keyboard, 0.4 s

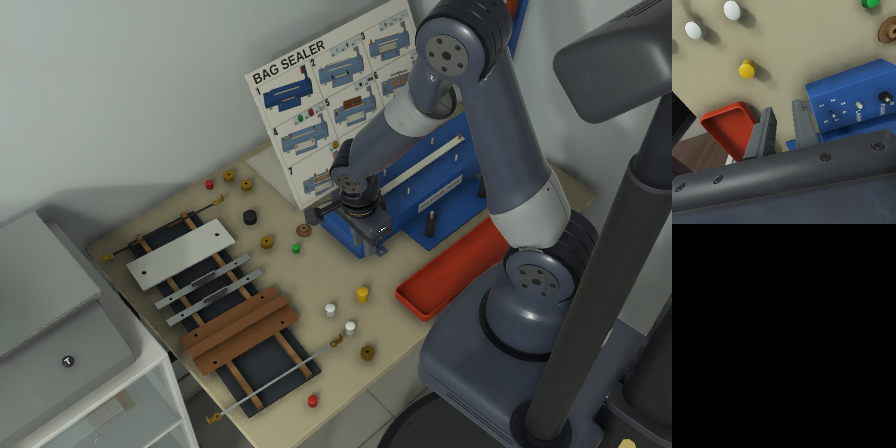R 47 1087 871, 9 99 8, -62 -1 79, 21. Base. Camera 1185, 0 76 65, 100 0 0

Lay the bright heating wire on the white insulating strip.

> a46 f8 s85 k2 e2 j3
